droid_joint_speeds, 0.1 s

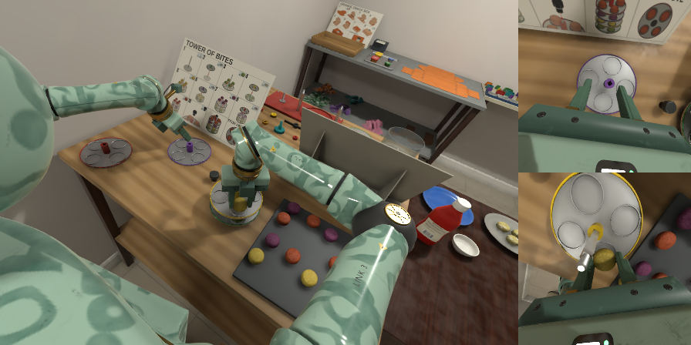R joints 98 26 -91 100 -126 108 10, 484 -84 88, 0 0 -100, 49 -87 0, 39. L joints 87 39 -78 82 88 -75 -136, 669 210 81, 47 -17 -87, -36 -93 -1, 46. Torso joints 275. Base. Camera 98 -188 605, 70 13 -70, 34 -93 16

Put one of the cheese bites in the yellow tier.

[-0.07, -0.01, -0.03, -0.02, -0.04, -0.07, 0.02, 0.65, 0.00, 0.00, 0.00, 0.01, 0.00, 0.00, 0.01, 0.58, 0.000, 0.000, 0.000, 0.00]
